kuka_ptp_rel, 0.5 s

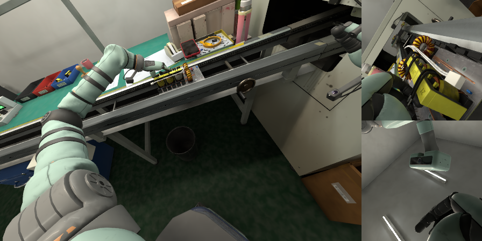R joints 86 37 -45 68 -135 -98 -139, 606 -7 959, 11 88 47, -84 -17 52, 9, tips 13 24 104, 13 55 105, 6 36 62. L joints 24 87 13 88 133 -70 -31, 594 460 783, 23 -4 -97, -67 72 -19, 11, tips 14 -23 90, 15 -56 92, 5 -36 63. Torso joints 44. Camera 290 56 1101, 35 50 -79, 55 -79 -27

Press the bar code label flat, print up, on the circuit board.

R: PTP_REL {A1 0.04, A2 -0.08, A3 -0.02, A4 -0.18, A5 0.02, A6 -0.09, A7 0.07}
R: GRIP(9.3)
L: PTP_REL {A1 10.78, A2 -0.32, A3 -10.47, A4 -8.71, A5 10.03, A6 -9.45, A7 3.67}
L: GRIP(11.1)
